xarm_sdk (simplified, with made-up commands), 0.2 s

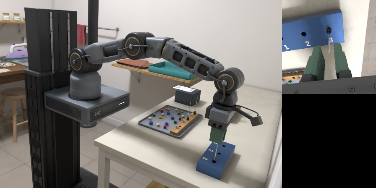R 688 -44 125, 0 0 -100, 1 -100 0, 20. Base. Camera 829 -760 477, -50 81 -32, 84 54 8
arm.set_servo_cartesian([688.4, -44.5, 124.9, -180.0, 0.2, 0.5])
arm.set_gripper_position(182)
base.move(0.0, 0.0, 0.0)

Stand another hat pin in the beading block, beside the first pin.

arm.set_servo_cartesian([677.7, -29.7, 143.1, -179.9, 0.3, 0.5])
